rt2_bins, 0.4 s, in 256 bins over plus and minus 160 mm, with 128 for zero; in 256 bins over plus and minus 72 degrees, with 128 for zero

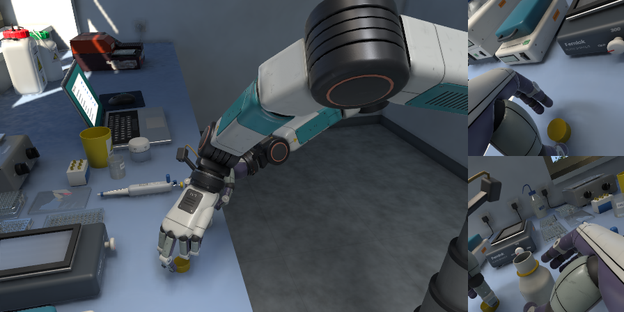R 558 345 60, -18 89 -42, 95 27 14, 57, tips 15 11 122, 21 83 123, 4 84 123, -12 84 120, -28 85 105. L 509 481 37, 6 4 -100, 4 -100 -4, 50, tips 15 -15 122, 24 -80 123, 6 -80 123, -8 -31 78, -18 -32 70. Camera 160 827 509, 48 -73 -48, -84 -55 -1

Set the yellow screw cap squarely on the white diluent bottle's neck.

0 126 138 120 128 128 128 98 128 128 128 128 128 128 128 128 128 128 128 128 128 128 128 129 128 113 125 133 128 118 128 128 128 128 128 128 128 128 128 128 128 128 128 128 128
